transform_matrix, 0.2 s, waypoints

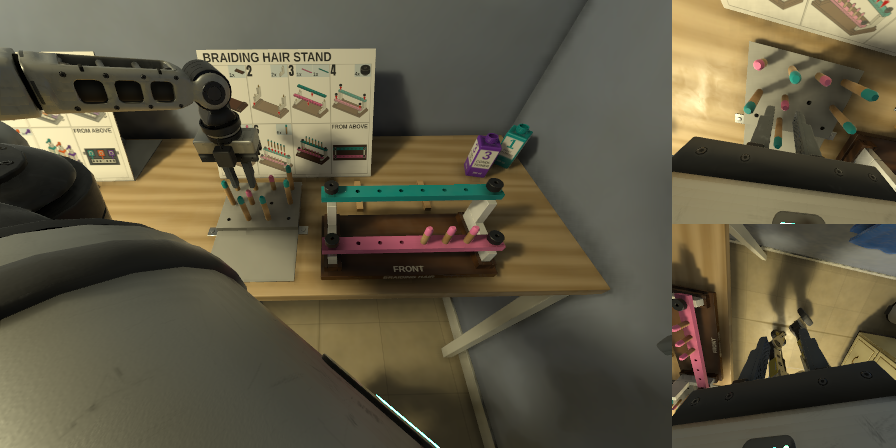R 326 -203 232, 0 0 -100, -47 -88 0, 42. L 313 468 91, 0 0 -100, 61 -79 0, 27. Base. Head 37 53. Camera 100 45 490, 48 36 -79, 60 -80 0
right matrix: 0.882 -0.471 0.000 0.326 -0.471 -0.882 -0.001 -0.203 0.001 0.001 -1.000 0.232; gripper: 0.042
left matrix: 0.789 0.614 -0.004 0.313 0.614 -0.789 0.000 0.468 -0.003 -0.002 -1.000 0.091; gripper: 0.027
base: 0.000 0.000 0.000
head: 0.645 0.918

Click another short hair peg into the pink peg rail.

right matrix: 0.882 -0.471 0.000 0.326 -0.471 -0.882 -0.002 -0.203 0.001 0.001 -1.000 0.232
left matrix: 0.789 0.615 0.000 0.314 0.615 -0.789 0.001 0.467 0.001 -0.001 -1.000 0.081
